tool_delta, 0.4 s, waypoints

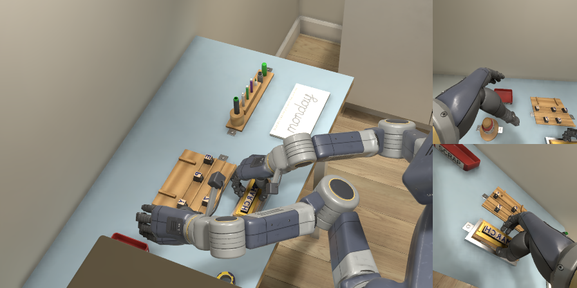R -5 1495 1078, -3 100 -1, -91 -2 41, 39, tips 14 19 124, 24 73 125, 6 73 125, -10 43 56, -22 42 51. L -173 1254 861, -6 77 64, 99 13 -6, 96, tips 15 12 123, 21 -106 124, 4 -106 125, -13 -107 122, -28 -104 102. Camera 1545, -5 77 64, 100 6 0

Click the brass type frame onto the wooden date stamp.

R501500493500499500494t501504500i500498500m500497500r500497510l501497509 L500500500500500500500
